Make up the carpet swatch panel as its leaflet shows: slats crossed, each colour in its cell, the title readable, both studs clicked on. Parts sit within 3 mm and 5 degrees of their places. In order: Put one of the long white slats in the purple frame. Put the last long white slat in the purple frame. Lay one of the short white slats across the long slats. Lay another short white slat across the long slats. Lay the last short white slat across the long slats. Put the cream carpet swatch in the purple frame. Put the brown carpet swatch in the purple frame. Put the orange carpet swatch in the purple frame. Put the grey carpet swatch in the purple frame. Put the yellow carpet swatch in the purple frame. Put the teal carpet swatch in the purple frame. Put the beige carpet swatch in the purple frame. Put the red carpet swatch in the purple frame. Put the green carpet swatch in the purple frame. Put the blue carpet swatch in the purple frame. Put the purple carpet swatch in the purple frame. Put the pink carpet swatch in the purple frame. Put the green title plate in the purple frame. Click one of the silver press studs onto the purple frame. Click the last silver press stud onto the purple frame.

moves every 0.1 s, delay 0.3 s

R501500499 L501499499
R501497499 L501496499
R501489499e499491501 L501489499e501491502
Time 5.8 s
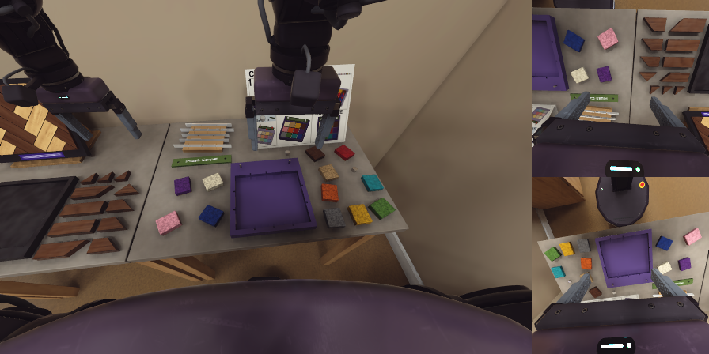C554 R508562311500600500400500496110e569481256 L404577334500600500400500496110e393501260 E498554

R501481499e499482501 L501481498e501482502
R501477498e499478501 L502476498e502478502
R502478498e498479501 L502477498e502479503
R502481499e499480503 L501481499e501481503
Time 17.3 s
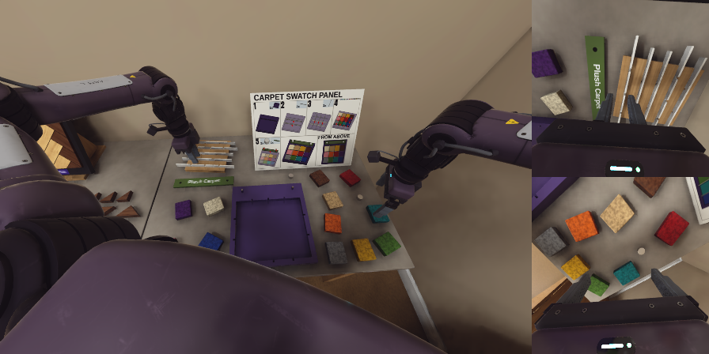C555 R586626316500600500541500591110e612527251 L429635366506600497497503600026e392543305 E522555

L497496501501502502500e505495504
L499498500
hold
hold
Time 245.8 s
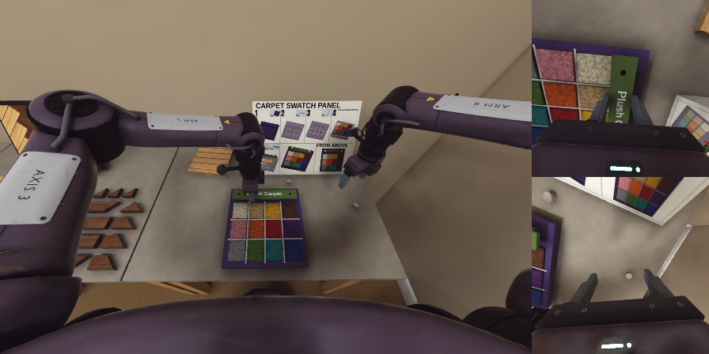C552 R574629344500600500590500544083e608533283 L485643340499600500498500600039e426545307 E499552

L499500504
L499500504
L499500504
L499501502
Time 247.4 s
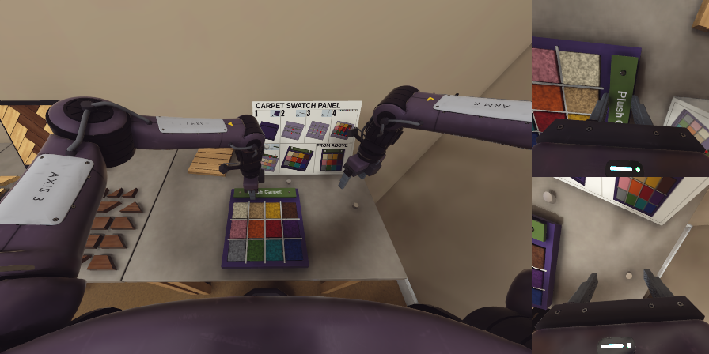C552 R574629344500600500590500544083e608533283 L485648344500600500499500600039e429548308 E499552

hold
L499499499
hold
hold
hold
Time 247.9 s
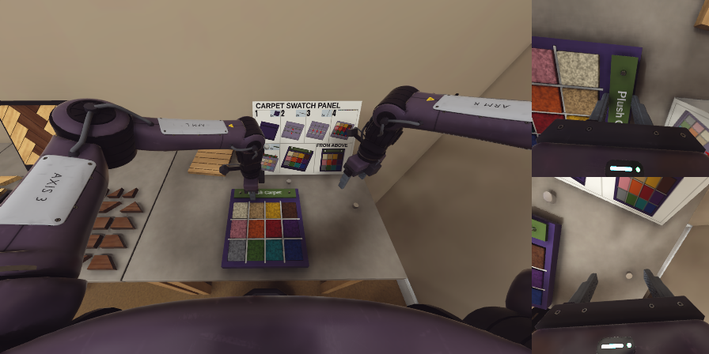C552 R574629344500600500590500544083e608533283 L485649345500600500499500600039e429549308 E499552

hold
L499500499500500500514
L499500499500500500508
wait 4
R502500496500500500460 L499495499
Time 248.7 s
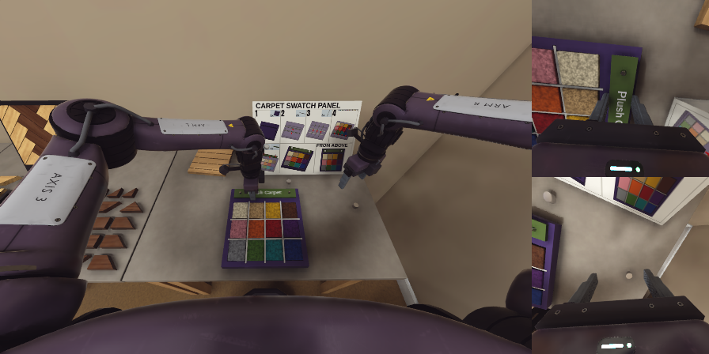C552 R574629344500600500590500544083e608533283 L485649345500600500499500600039e429549308 E499552

R507503490500499500460 L499487498
R513507483500497500460 L493478498
R520512475501496500500 L480471497
R521515474501496499500 L466471497500500500537
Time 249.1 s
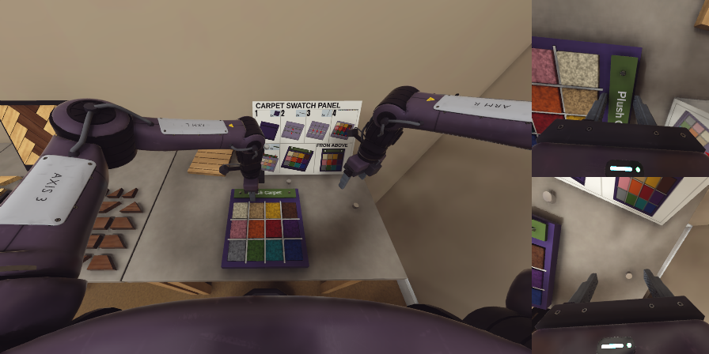C552 R575630343500600500590501544083e609533282 L485649344499600500499500600047e429549308 E499552

R515516480500496499470e511515489 L457477497
R508515489e506515496 L450485497
R503513496e502512501 L448490498
R500509499 L448492498
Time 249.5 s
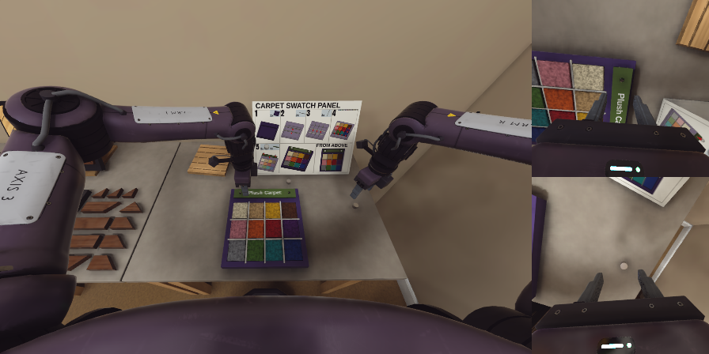C552 R582635334500600501587500549055e615537274 L477637344499600500499500600047e419542305 E499552

R500506499 L448493497
R499505498 L448494496e472495479
R499503499 L448495496
R499501499 L451496496
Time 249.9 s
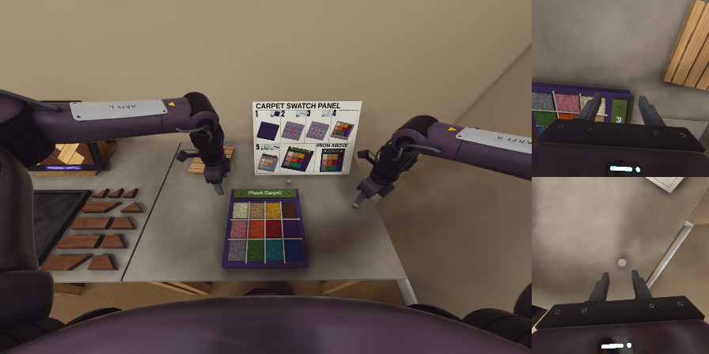C552 R585641332500600500586500551040e618542272 L455632343500600500499500600074e403539297 E499552

L455497497500500500500
L463498498
R500500499 L474498498
L485498498
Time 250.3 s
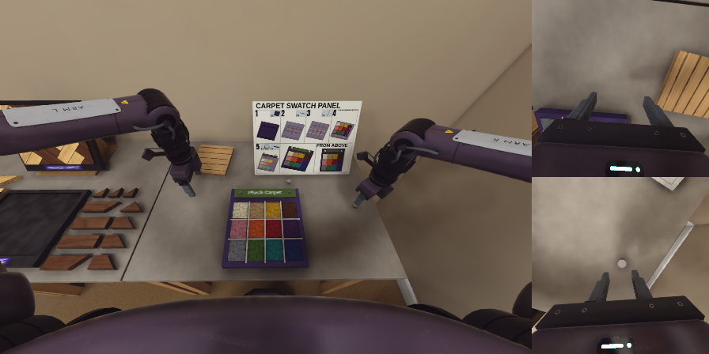C552 R585643332500600500586500551040e618543273 L433630342500600500499500600084e390538287 E499552

L494499499
hold
hold
hold
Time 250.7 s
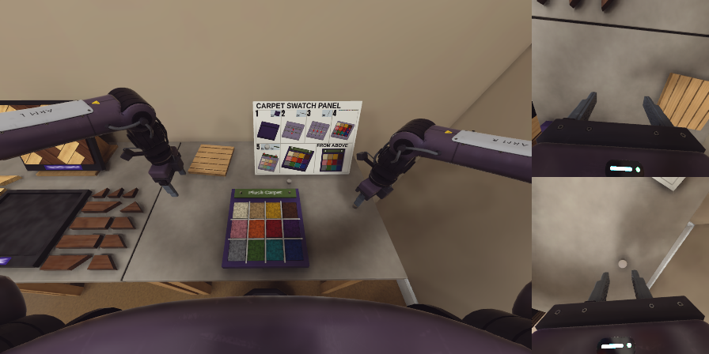C552 R585643332500600500586500551040e618543273 L421630342500600500499500600084e385538281 E499552

hold
hold
hold
L501499499
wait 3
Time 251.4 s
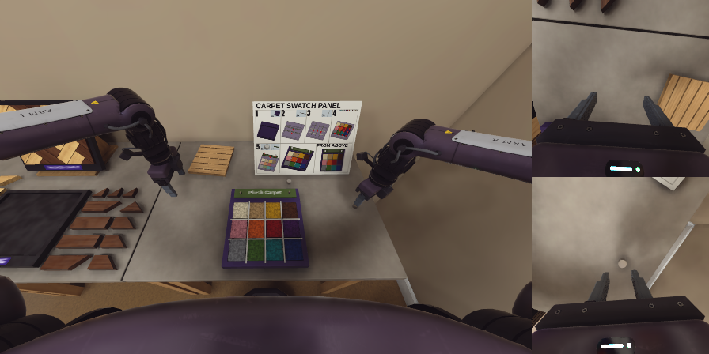C552 R585643332500600500586500551040e618543273 L421630342500600500499500600084e385538281 E499552

R500505502
R500512505e496511509
R500520504500499500500e496512509
R501524502 Le502498502
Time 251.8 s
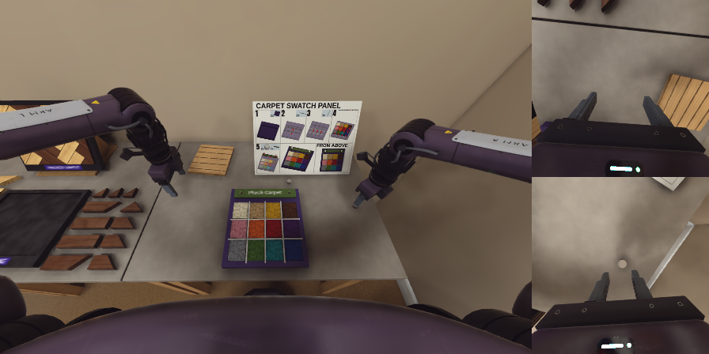C552 R585643332500600500586500551040e618543273 L421630342500600500499500600084e385538281 E499552

R500519501
R500513499
R500507499
hold
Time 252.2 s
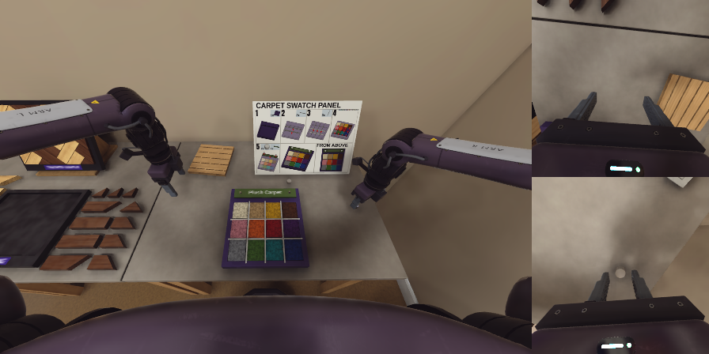C552 R585652334500600500586500552040e617546276 L421629342500600500499500600084e385538281 E499552

hold
R499499499500500500469
hold
R500499499
hold
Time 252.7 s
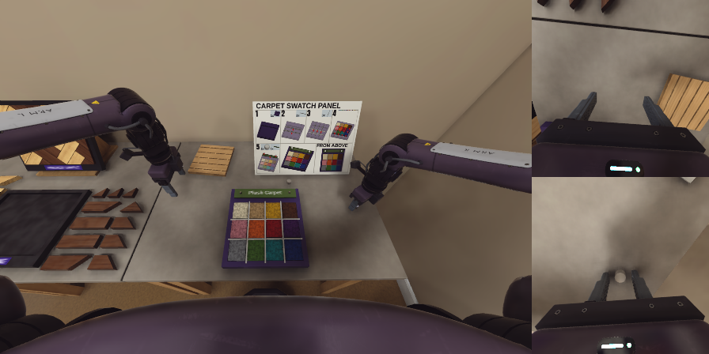C552 R585655334500600500586500552040e616548277 L421630342500600500499500600084e385538281 E499552

hold
hold
hold
hold
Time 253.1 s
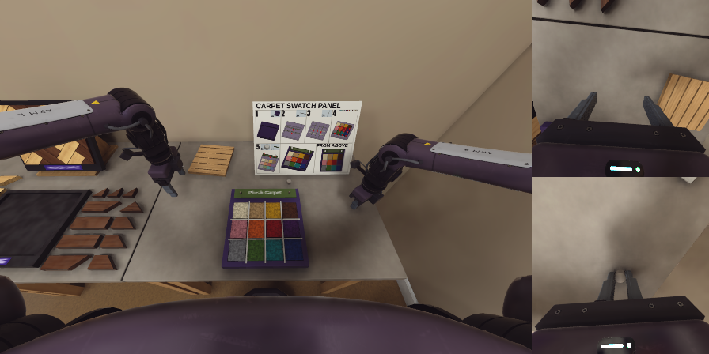C552 R585655334500600500586500552018e616548278 L421630342500600500499500600084e385538281 E499552

R499491499
R497482499
R486476500
R473474501
R462476503500500500500
R457481504 L499500499
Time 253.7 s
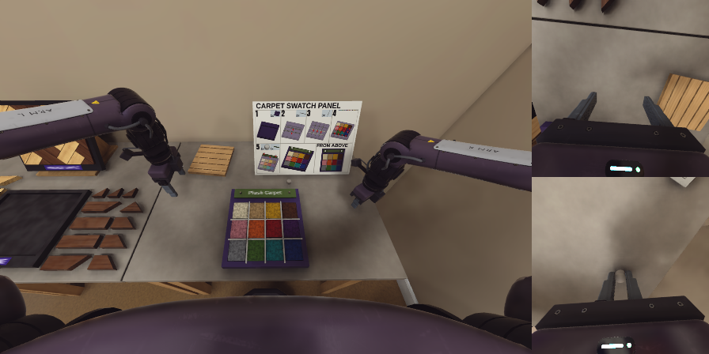C552 R585652334500600500586500552018e616547276 L421630342500600500499500600084e385538281 E499552

R454486505
R453489504
R453491504
R453492504e470494525
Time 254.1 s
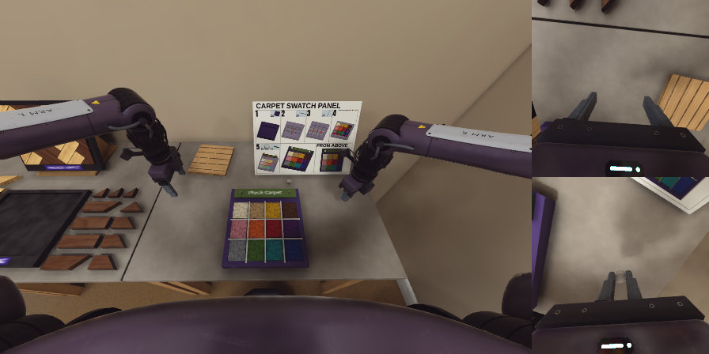C552 R570642336500600500586500551018e612543282 L421630342500600500499500600084e385538281 E499552

R453494504
R454495504
R456498504
R460500504
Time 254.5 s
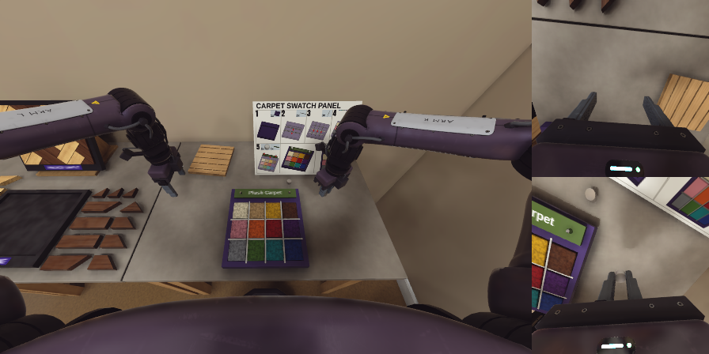C552 R549638338500600500586500551018e601541293 L421630342500600500499500600084e385538281 E499552

R468502502
R478504501
R489507501
R498509500
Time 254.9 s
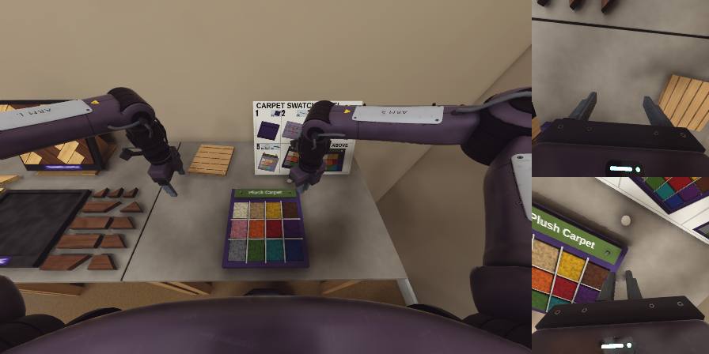C552 R529637340500600500586500551018e587541302 L421629342500600500499500600084e385538281 E499552

R502508499
R502506499
R501504499
R500503498
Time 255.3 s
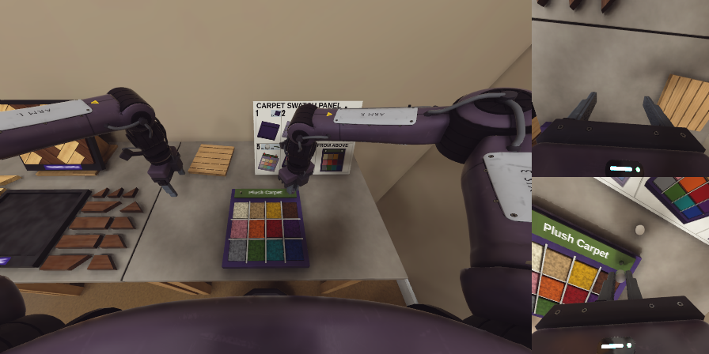C552 R523640341500600500586500551018e581543304 L421629342500600500499500600084e386538281 E499552

hold
hold
hold
hold
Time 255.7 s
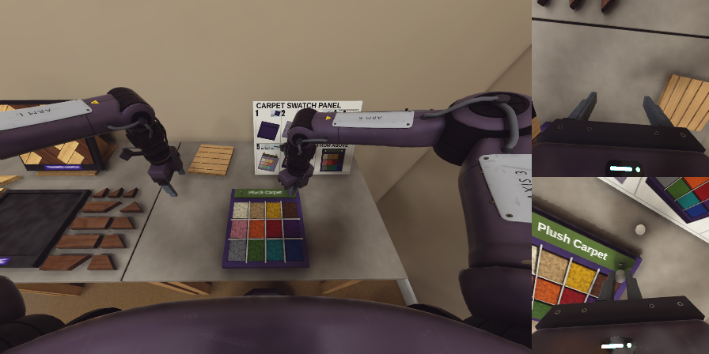C552 R523642341500600500586500551018e581545304 L421629342500600500499500600084e385538281 E499552

hold
R503499500
hold
hold
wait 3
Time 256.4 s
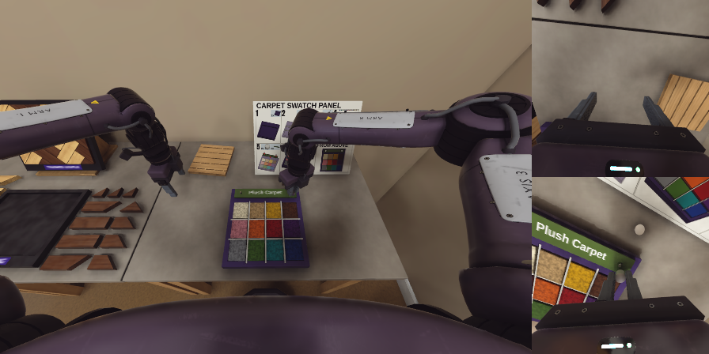C552 R524642341500600500586500551018e582544304 L421629342500600500499500600084e385538281 E499552

hold
R500500500
R499500501500501500500
R498500503
R498500504
R498500504
R498500503500501500500
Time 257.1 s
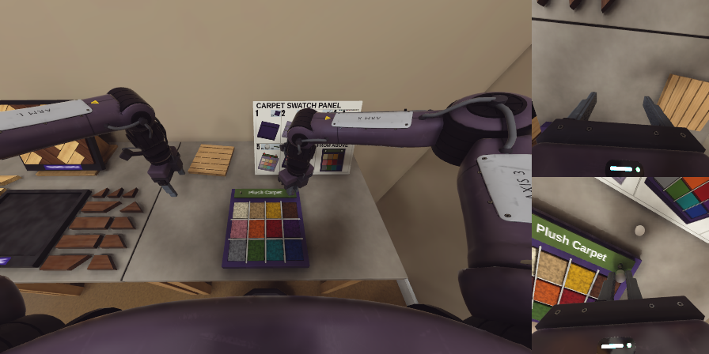C552 R523642342500600500586500551018e581545305 L421629342500600500499500600084e385538281 E499552

R499500502
R500501501
R501502500
R501502499
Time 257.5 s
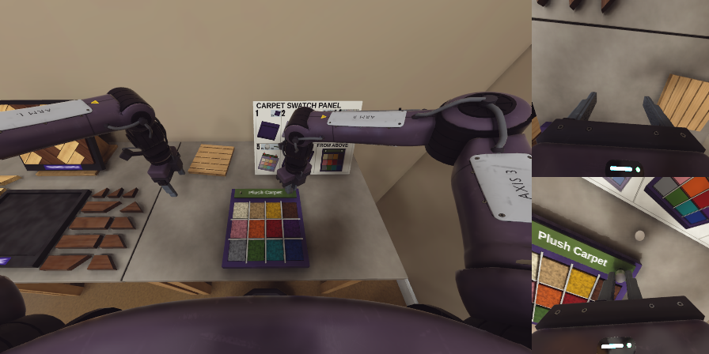C552 R522643344500600500587500550018e579545305 L421629342500600500499500600084e385538281 E499552

R501502499
R501503499
R501503499
R501502499
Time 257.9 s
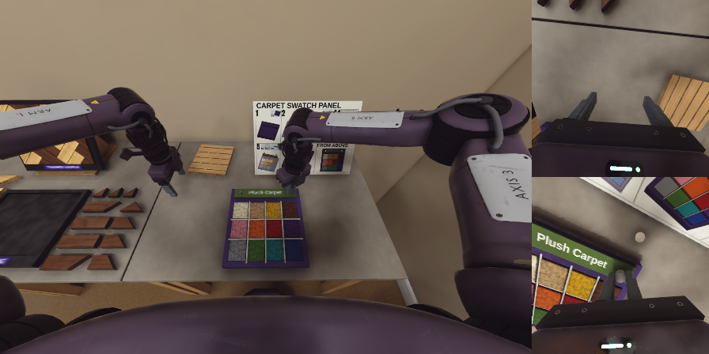C552 R522644344500600500587500550018e578546306 L421629342500600500499500600084e385538281 E499552

R501502499
hold
hold
hold
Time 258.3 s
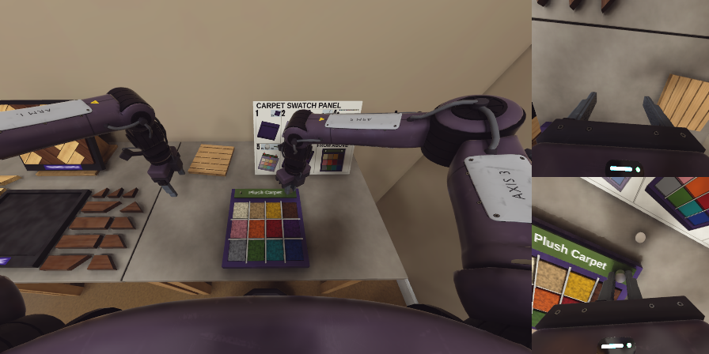C552 R522645345500600500587500550018e578546306 L421629342500600500499500600084e385538281 E499552

R501502498
R501505499
R501506499
R501508499
R501508499
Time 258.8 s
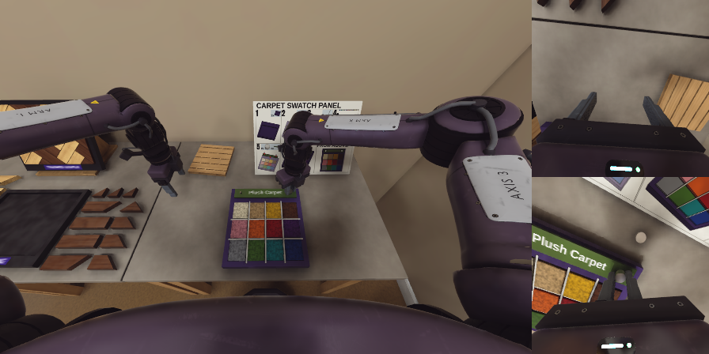C552 R522646345500600500587500550018e578547306 L421629342500600500499500600084e385538281 E499552

hold
R501504499
R501501498
hold
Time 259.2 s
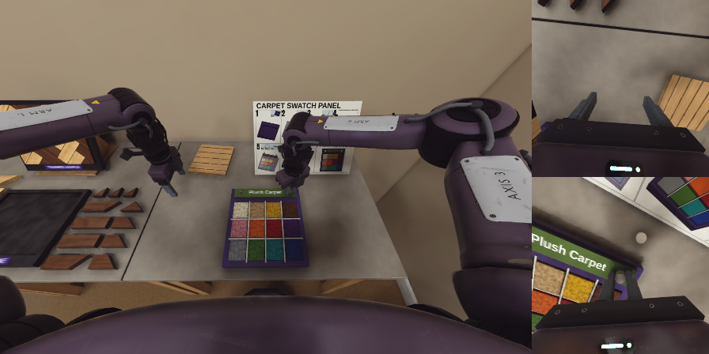C552 R522647345500600500587500550019e577548307 L421630342500600500499500600084e386538282 E499552

hold
hold
R501500499
R501498499
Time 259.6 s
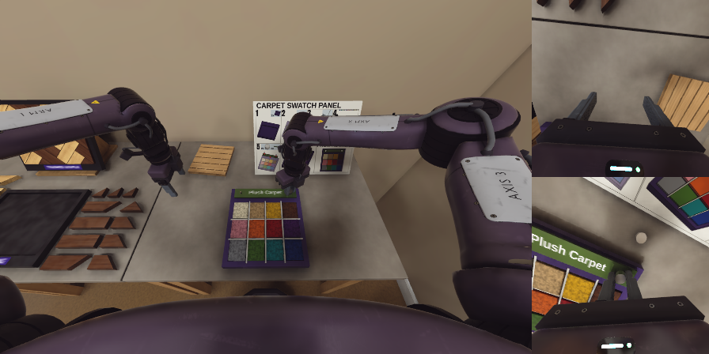C552 R522647345500600500587500550018e577547306 L421630342500600500499500600084e386538281 E499552

hold
hold
hold
R501498499500500500514
R501498499500500500509
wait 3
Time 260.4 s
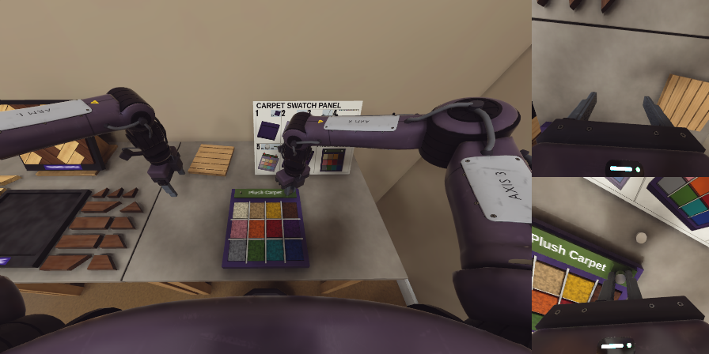C552 R522647344500600500587500550018e577547306 L421629342500600500499500600084e385538281 E499552

hold
R501496498
R501488498
R502479504
